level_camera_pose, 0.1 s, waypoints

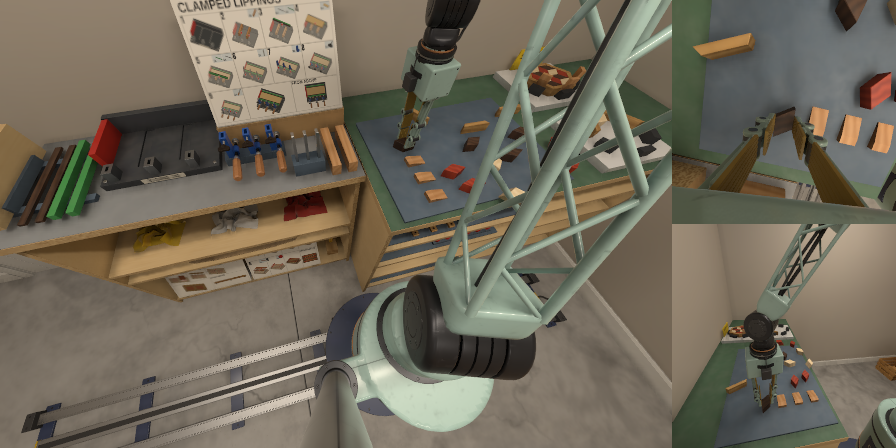R 238 515 624, 0 100 1, 36 0 -93, 35. Base. Head -15 61. Camera 574, 0 87 49, 100 0 0
R560629406500600501536500407035 B500500500 E500500

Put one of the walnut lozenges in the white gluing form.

R560622406500600501536501407030
